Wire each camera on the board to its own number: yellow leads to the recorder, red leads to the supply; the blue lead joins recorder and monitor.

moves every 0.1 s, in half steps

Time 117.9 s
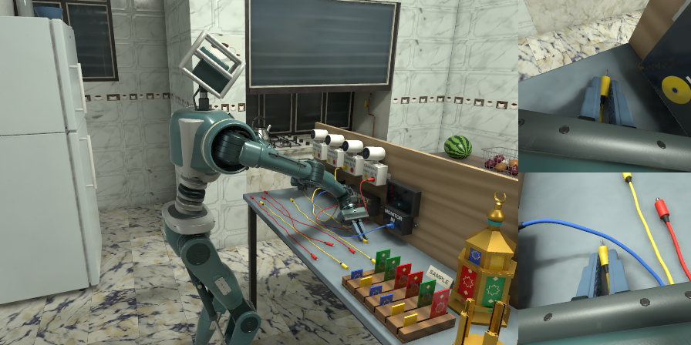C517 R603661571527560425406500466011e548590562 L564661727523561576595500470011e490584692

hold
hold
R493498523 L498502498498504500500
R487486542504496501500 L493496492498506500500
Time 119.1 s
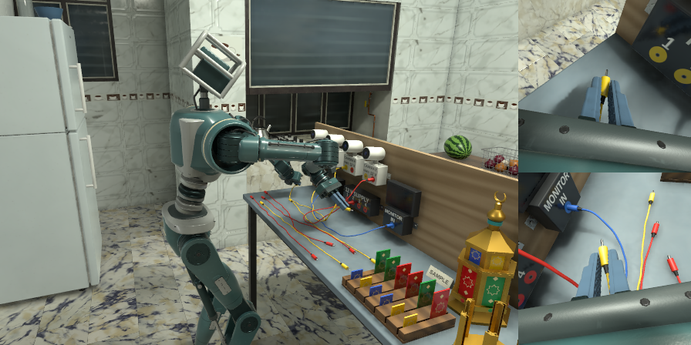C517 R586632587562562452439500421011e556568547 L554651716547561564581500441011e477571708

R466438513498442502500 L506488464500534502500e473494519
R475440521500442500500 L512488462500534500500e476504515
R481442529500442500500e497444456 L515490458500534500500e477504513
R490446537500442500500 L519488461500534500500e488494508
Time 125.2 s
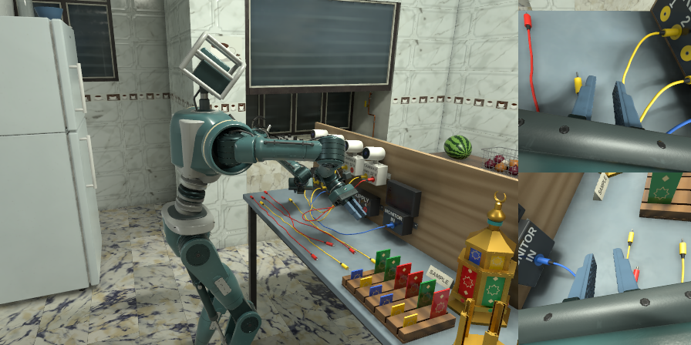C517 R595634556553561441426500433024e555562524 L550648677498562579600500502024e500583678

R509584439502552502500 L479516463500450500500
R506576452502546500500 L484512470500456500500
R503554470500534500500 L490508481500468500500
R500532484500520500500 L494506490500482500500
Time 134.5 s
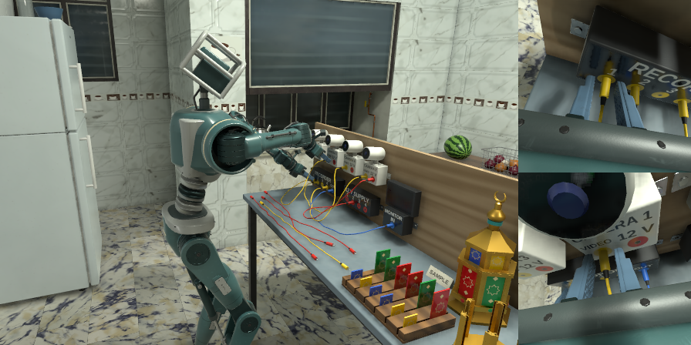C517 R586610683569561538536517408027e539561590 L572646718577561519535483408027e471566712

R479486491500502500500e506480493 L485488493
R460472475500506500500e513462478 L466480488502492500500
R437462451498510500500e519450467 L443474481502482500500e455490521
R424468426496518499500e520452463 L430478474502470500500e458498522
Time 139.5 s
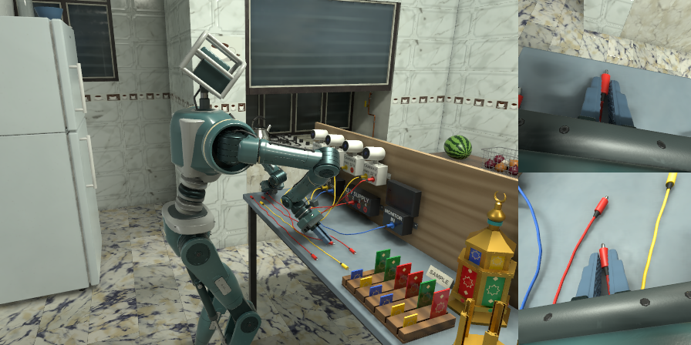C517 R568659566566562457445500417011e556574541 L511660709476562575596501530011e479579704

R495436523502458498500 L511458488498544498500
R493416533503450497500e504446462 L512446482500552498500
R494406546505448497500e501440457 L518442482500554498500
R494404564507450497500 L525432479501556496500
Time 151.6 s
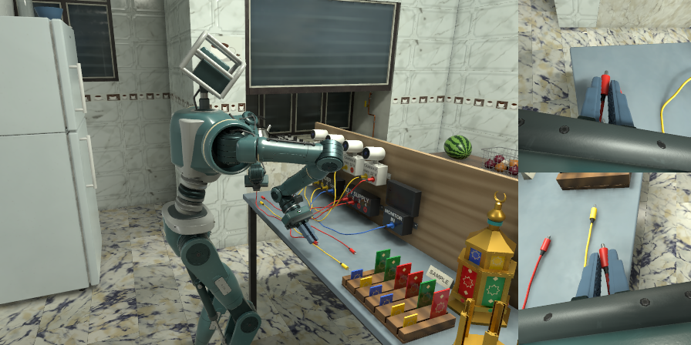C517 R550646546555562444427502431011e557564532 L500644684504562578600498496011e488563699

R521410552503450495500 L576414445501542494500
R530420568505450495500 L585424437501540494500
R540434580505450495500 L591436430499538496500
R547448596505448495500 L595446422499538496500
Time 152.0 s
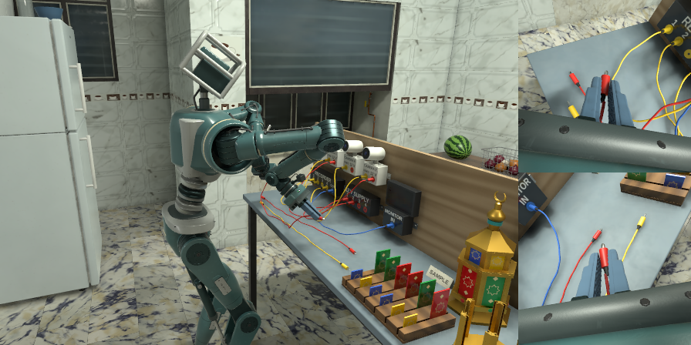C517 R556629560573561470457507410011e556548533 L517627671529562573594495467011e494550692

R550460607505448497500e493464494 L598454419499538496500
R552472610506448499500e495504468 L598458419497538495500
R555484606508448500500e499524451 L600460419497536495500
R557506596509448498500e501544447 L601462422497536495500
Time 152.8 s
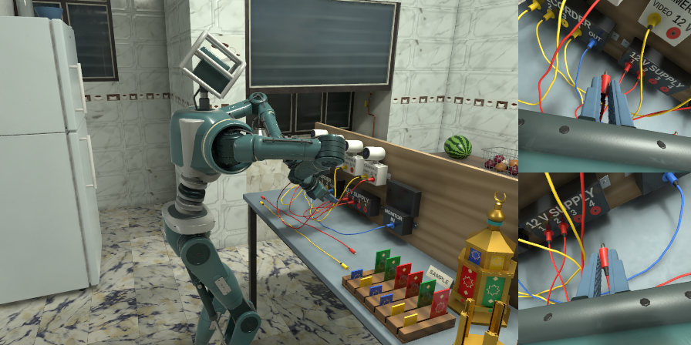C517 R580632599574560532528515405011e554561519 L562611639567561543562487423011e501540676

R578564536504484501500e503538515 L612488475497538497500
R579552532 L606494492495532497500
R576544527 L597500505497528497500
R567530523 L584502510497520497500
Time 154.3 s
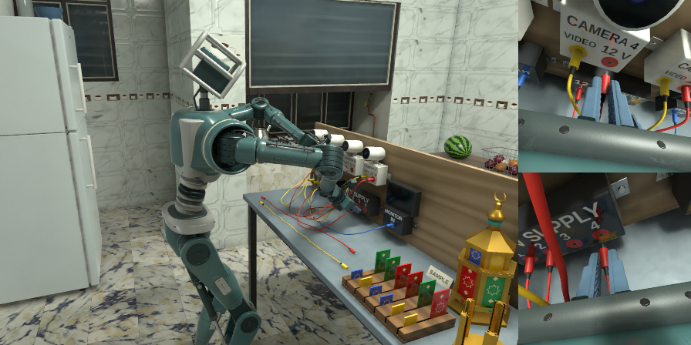C517 R605646609571559538535517408011e556569529 L595610638578560519535483408011e503546675

hold
hold
hold
R507500504 L506500501502500500500
R513502505500500502500 L512498501
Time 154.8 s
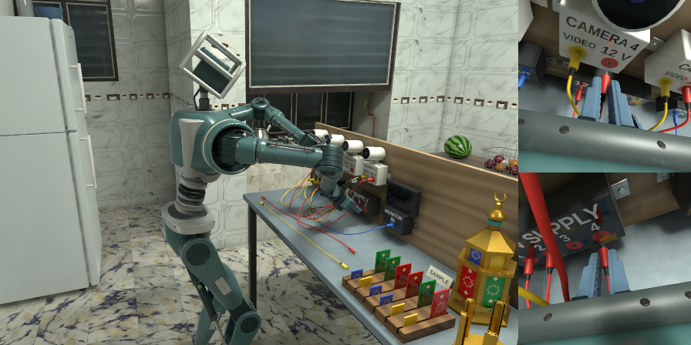C517 R606646610571560538535517408011e556569529 L596610638578560519536483408011e503546674

R513502505 L512500501
R513500505 L512500503
R513500507 L513500505
R517498506 L517498506
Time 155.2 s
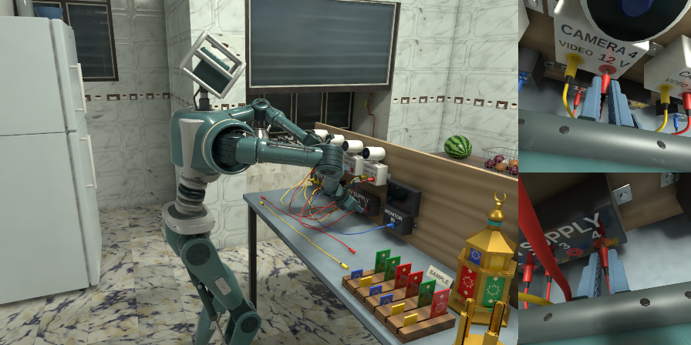C517 R609646611570560538535517408011e556569531 L599610639577560519536483408011e504547673

R520498504 L517498508
R521494505501498496500 L518496510500500498500
R524494503 L519496514
R527494506 L521496515
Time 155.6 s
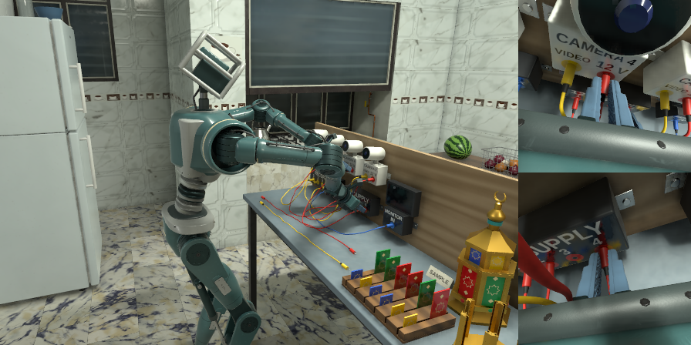C517 R611646612570560539536517408011e556569532 L601610640577561518535483408011e504548672

R523496505 L517498514
R523496505 L517500514
R524494503 L518498512
R522492503 L516494510
R516494501501502496500 L511496506e499490496
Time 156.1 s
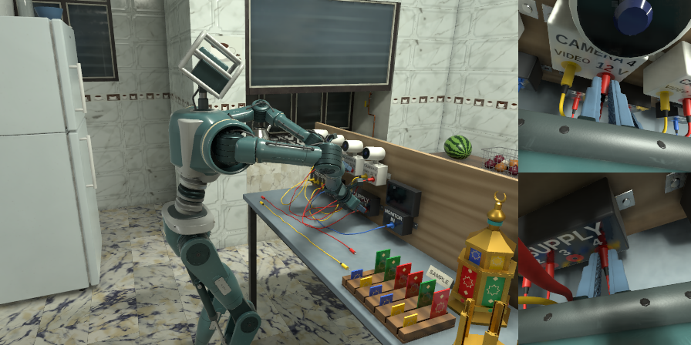C517 R611646612569561539536517408011e556569533 L601610640577561518535483408011e504548672

R508498502500502498500 L503498505
R506498501 L503498505
hold
hold
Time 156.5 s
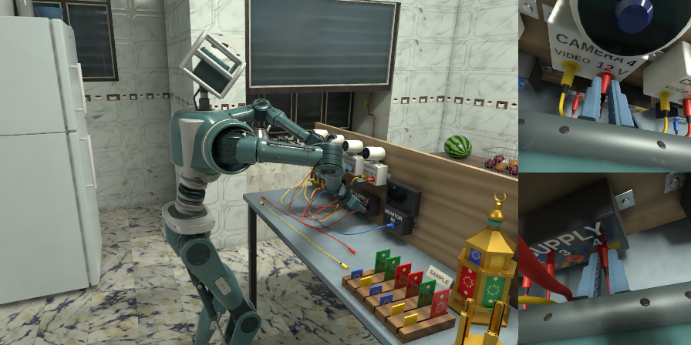C517 R611646612569561538535517408011e556568532 L601610640578560519535483408011e504547672

R508498502500502498516 L503498503500498500516
hold
R506500501500500498500 L503498503500500498500
hold
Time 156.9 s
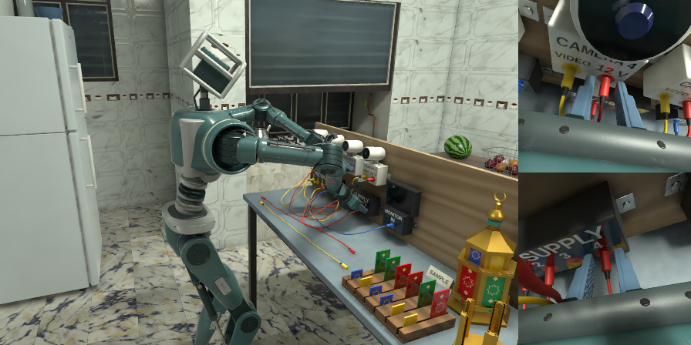C517 R612646612570560538535517408027e556569533 L602609640578560519535483408027e504547672

hold
hold
R493494496 L496496499
R479484491 L486490497
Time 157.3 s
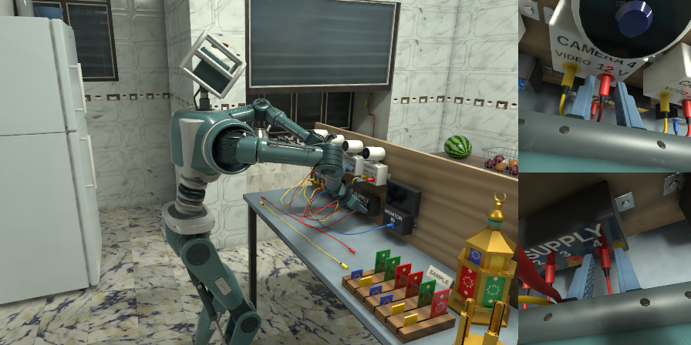C517 R611645611570560538535517408027e556568532 L601609640578560519535483408027e504547672

R454468484 L467482491500498500500
R424454471e494464452 L446478484502496500500e496486509
R404446461e490462443 L428494482502488500500e490474508
R392450452500502500500e485470437 L418526490502478500500
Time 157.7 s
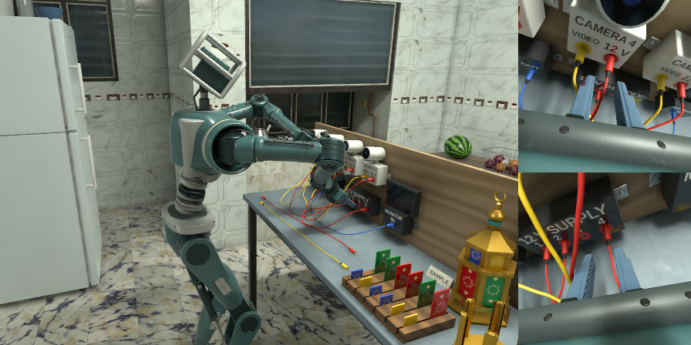C517 R594635605570560538535517408027e555562522 L589607637576560524541484410027e502543675

R403450436498506500500 L415550496502468502500
R431442415498514500500e470482414 L415560498503460503500
R458444393498524500500e459494407 L417556496503456503500
R475460372496536499500e454500410 L417552494503454505500
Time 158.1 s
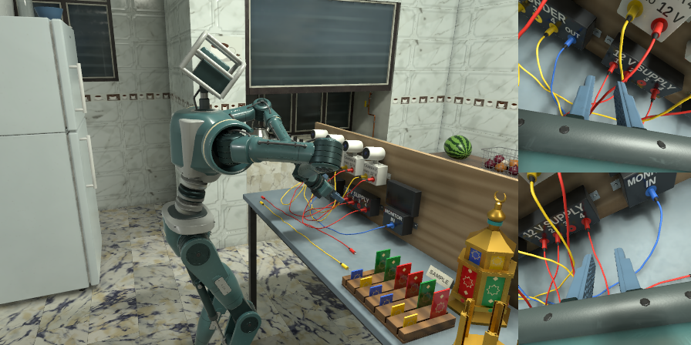C517 R581624585575560528523516404027e549559505 L570618636565560546565487426027e505546669

R483482361494546501500 L419546497503454505497
R484498357494554501500 L419546497503454505500
R485510355494558501497 L423544495503454505500
R485516355494560501500e454526449 L425542496503454505500
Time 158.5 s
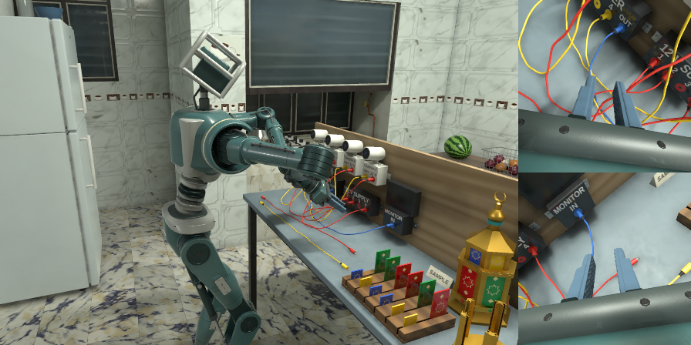C517 R577623555579561495484512402024e539560490 L553628635543561566587491452024e509555661

R486522360493560503500e460520457 L427542496503452505500
R485526372493560503500 L433538498501454504500
R487532382493560505500 L437538498501454504500e500544480
R489538393493560505500e493510494 L441538497501454506500e501540478
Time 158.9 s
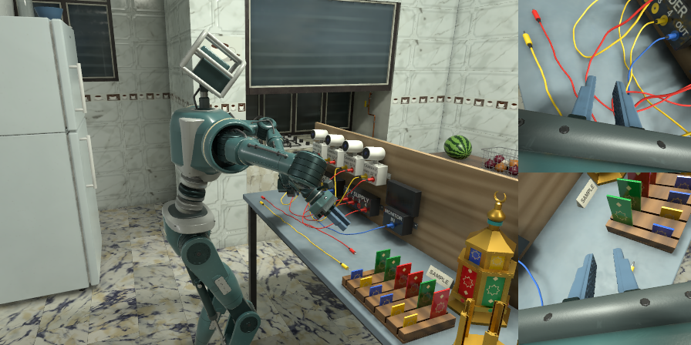C517 R574629528568561459444507417024e532563483 L539636635516561578599495484024e510566655

R492542406495558505500 L446536496499454506497e500534480
R491548418495558505500 L449534497499456504497e500522482
R492548433497558505497 L457528501499458504500e499514485
R494550445497554505500 L465526501499460504500e498522491
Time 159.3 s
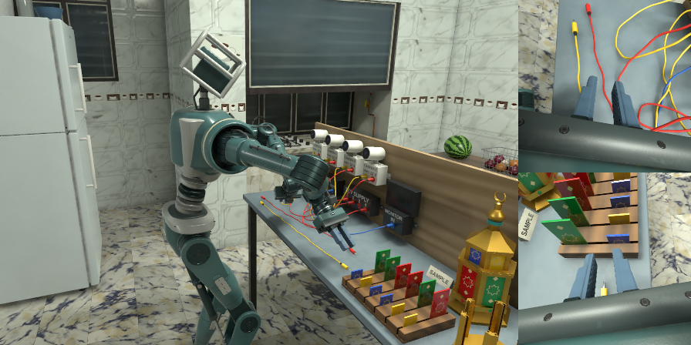C517 R572639512542562433414502448021e534566485 L528643634488561578599498517021e510572651

R497544458499544504500 L478520499499468504500
R498532473500532502500 L486512499499480504500
R497518487500518502500 L492506500498490502500
hold
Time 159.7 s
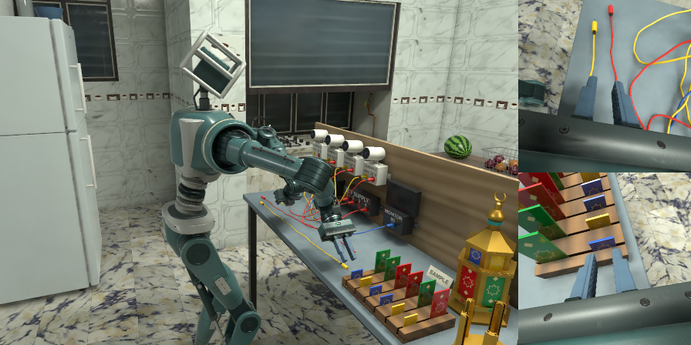C517 R571645506526561426406500467021e537569488 L525645634476561575595500530021e509575651

R500502500
hold
R500500500500500500500
hold
hold
L502498500
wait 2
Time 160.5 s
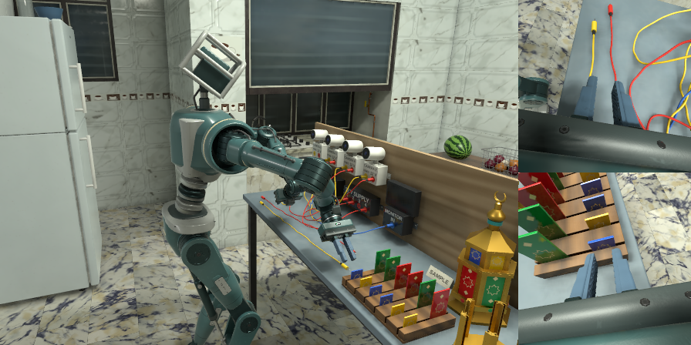C517 R571645507526561426406500467021e537569489 L526645634476562575595500530021e509575651

hold
B500502501
B499508506
B498516512
R500498502 B498524517
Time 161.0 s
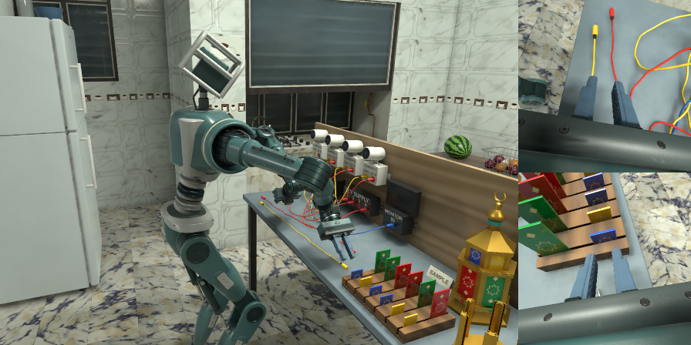C517 R571645511528562426406500465021e537569493 L523645638475561575595500531021e506575655

B497529520
B497530521
B497528519
B498523516
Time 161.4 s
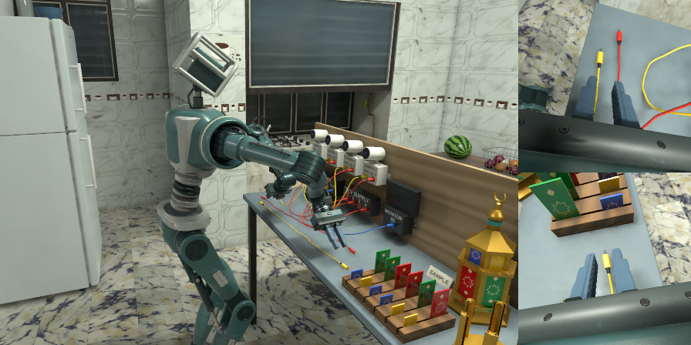C517 R569645530532561428409500459021e537569509 L514645654471562573593500537021e496575670

B498516512
L501500498 B499508506
hold
hold
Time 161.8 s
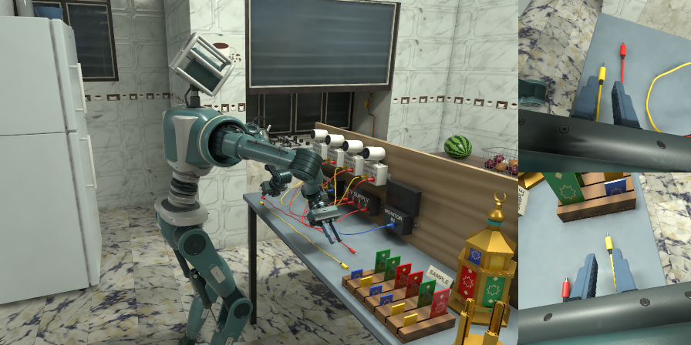C517 R568645537534561429410500457021e536569516 L510645659469562572592500539021e492575675

hold
hold
hold
hold
R500522500 L500524500
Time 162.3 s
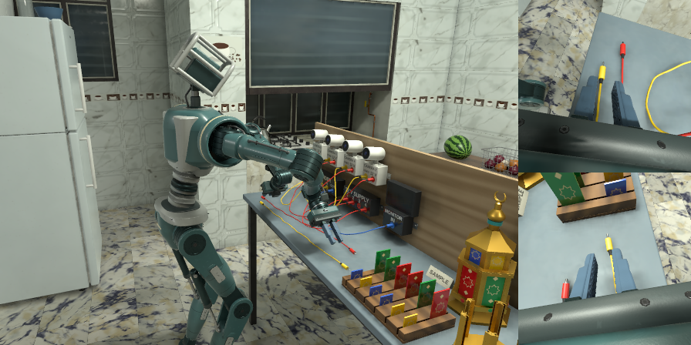C517 R568645537534561429410500457021e536569515 L510645659469562573592500539021e492575675

R499542502 L500542500
R499534502 L500532500
hold
L500502500
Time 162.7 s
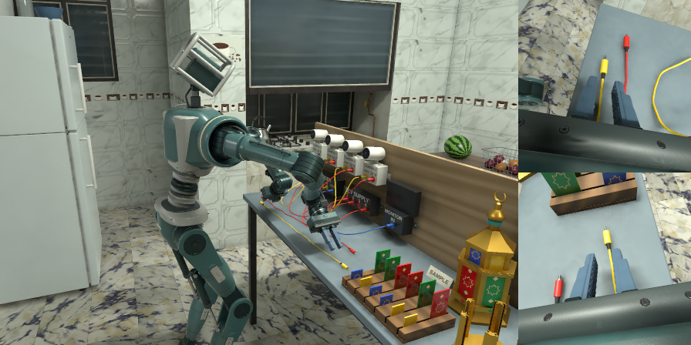C517 R568651537534561429410500457021e537572518 L510651659469561573592500539021e492579673

hold
R501500498
R503502490 L498502508500498500500
R506506481 L492506518500496500500
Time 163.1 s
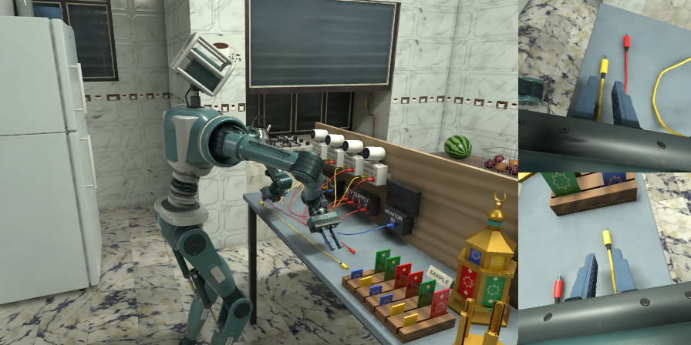C517 R568651536534561429410500457021e537571517 L510651660469561572592500540021e491579673

R511514466 L485514533500496500500
R515520454 L481522544500494500500
R517528455502498501500 L481530544
R516534463 L484534535500498500500
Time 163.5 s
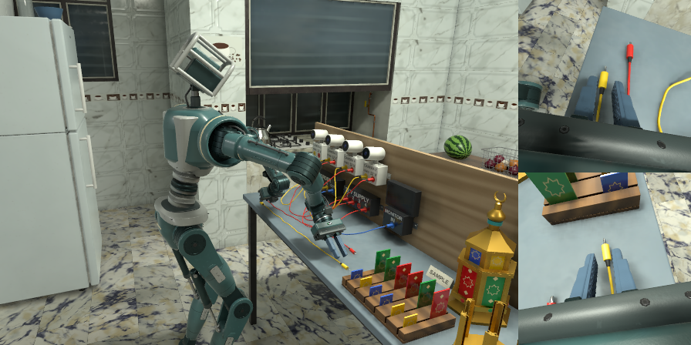C517 R571655528534562429410500457021e534572514 L506656668466561571590500543021e489581680

R509532478 L491532520
R505526491 L497526510
R501518498 L499518504
R500510500 L499510502
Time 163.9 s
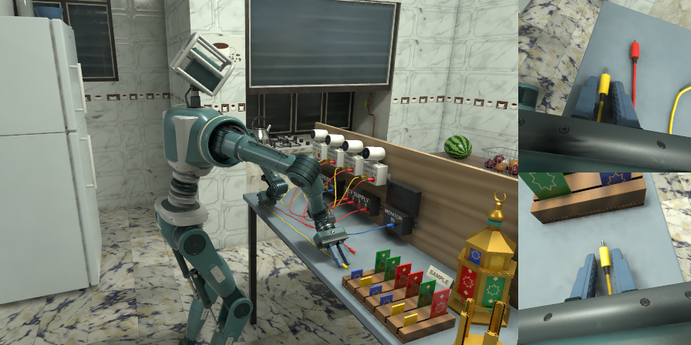C517 R573661524534562429410500457021e535573514 L505661671466561571590500543021e488584681

R500508500500500500500
R500508500500500500479 L499510502498500499479
hold
hold
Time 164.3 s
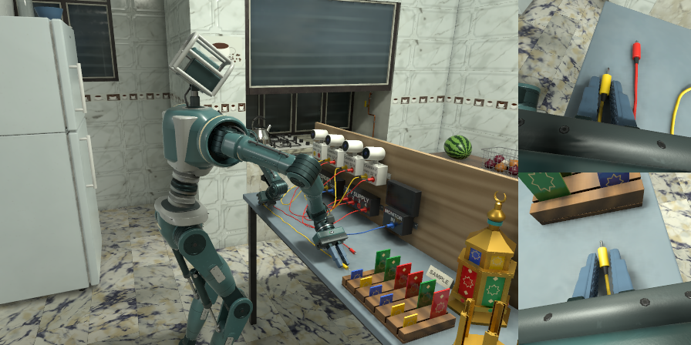C517 R572661524534561428410499457013e535574515 L504661670465561571590501543012e488584681

hold
hold
hold
hold
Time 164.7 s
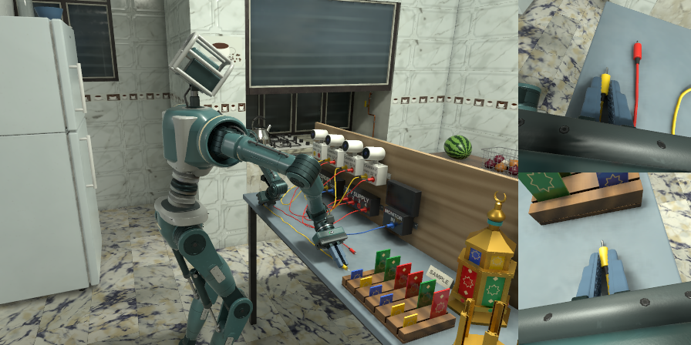C517 R572661524534561428410500457011e535574515 L504661670465561571590501543011e488584681

R504498506502490501500 L507506504499504497500
R505486512502480501500 L508500502499510497500e504488501
R498458525503468499500 L509488499499520497500e506478502
R490432545501458498500 L508474496501528498500e508468502
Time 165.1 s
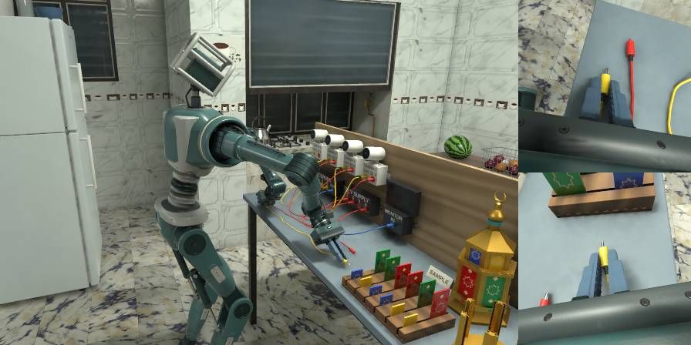C517 R572655528546562437419500441010e532571511 L506659670473562574594500534011e489582681

R485416567501454498500 L508462494501534498500
R483412585501456496500 L514456496501538498500
R482420601501462496500e507484504 L519452506500540500500
R479434611503470497500e533486534 L522452516503540499500
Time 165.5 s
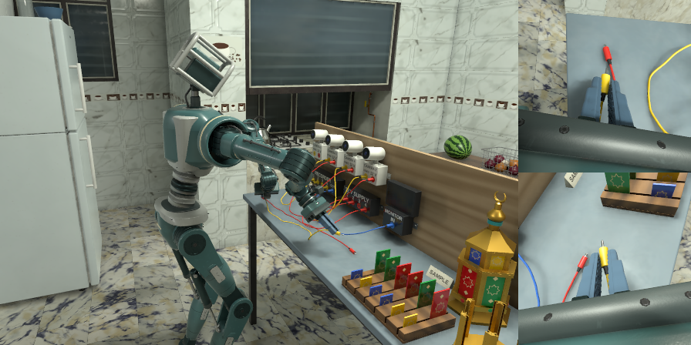C517 R568637548564562454440503420010e529567506 L509649670496562578600499506011e490572683

R476446620503472499500e549494556 L533450528501540496500
R475460622503472499500e554502572 L544450540501540496500
R474468626503474497500e558506586 L552450548501540496500
R473474628503474497500e556504605 L554452553499542496500
